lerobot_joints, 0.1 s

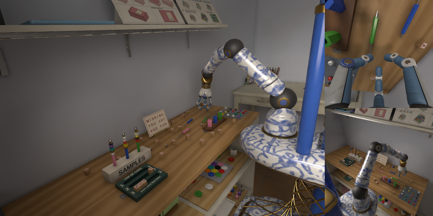R joints -15 39 -41 97 35 51 -34, 558 -122 76, 11 0 -99, 99 -10 11, 30, tips 0 -23 147, 20 11 147, -20 12 147. Torso joints 475. Base. Camera -128 1038 546, 65 -69 -32, -74 -66 -9
{"j1.pos": -14.9, "j2.pos": 38.8, "j3.pos": -41.2, "j4.pos": 96.7, "j5.pos": 34.7, "j6.pos": 50.9, "j7.pos": -34.2, "grip.pos": 21, "thumb_x.pos": 0.0, "thumb_y.pos": -23.3, "thumb_z.pos": 146.6, "index_x.pos": 20.0, "index_y.pos": 11.4, "index_z.pos": 146.8, "middle_x.pos": -20.1, "middle_y.pos": 11.7, "middle_z.pos": 146.6, "t1.pos": 475.1, "forward.pos": 0.0, "left.pos": 0.0, "turn_left.pos": 0.0}

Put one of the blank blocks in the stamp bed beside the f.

{"j1.pos": -15.0, "j2.pos": 38.8, "j3.pos": -41.2, "j4.pos": 96.7, "j5.pos": 34.7, "j6.pos": 50.9, "j7.pos": -34.2, "grip.pos": 21, "thumb_x.pos": 0.0, "thumb_y.pos": -22.9, "thumb_z.pos": 146.6, "index_x.pos": 20.4, "index_y.pos": 10.7, "index_z.pos": 146.8, "middle_x.pos": -20.1, "middle_y.pos": 10.9, "middle_z.pos": 146.3, "t1.pos": 475.1, "forward.pos": -0.6, "left.pos": -51.0, "turn_left.pos": 0.1}
